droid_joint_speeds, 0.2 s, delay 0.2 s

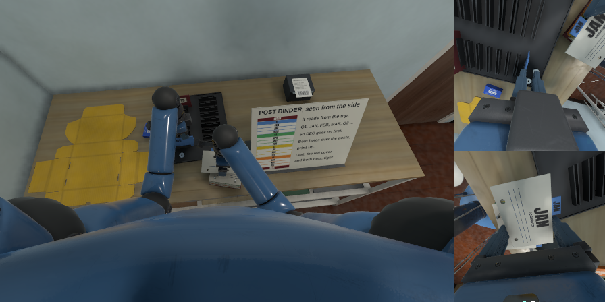R joints -37 3 106 1 -105 129, 382 16 98, 4 5 -100, 100 -3 4, 89. L joints -5 9 106 3 -112 -70, 484 166 140, 3 -6 -100, -97 -23 -2, 15. Torso joints 753. Base. Head 0 66. Camera 90 0 855, 41 0 -91, 0 -100 0

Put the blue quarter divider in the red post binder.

[0.01, 0.01, -0.01, 0.00, 0.00, 0.00, 0.16, 0.00, 0.01, -0.02, 0.00, 0.00, 0.00, 0.84, 0.000, 0.000, 0.000, 0.00, 0.00, 0.00]
